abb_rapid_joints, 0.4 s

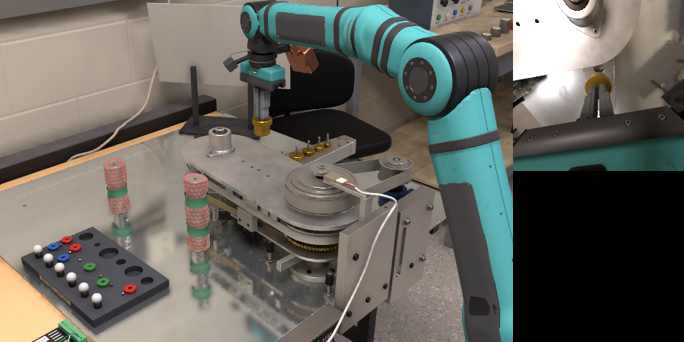R joints 74 21 75 0 83 79, 287 -779 211, 0 0 -100, 46 -89 0, 5. Base. Camera 638 534 730, -22 -87 -45, -97 25 0
MoveAbsJ [73.8,21.3,75.4,0.1,83.2,79.1], vmax, fine, tool0;
g_MoveTo 5.3;
Set_base [0.0,0.0,0.0];

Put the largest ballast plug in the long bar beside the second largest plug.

MoveAbsJ [74.3,22.5,83.2,0.1,74.2,80.0], vmax, fine, tool0;
g_MoveTo 0.3;
Set_base [0.0,0.1,0.0];
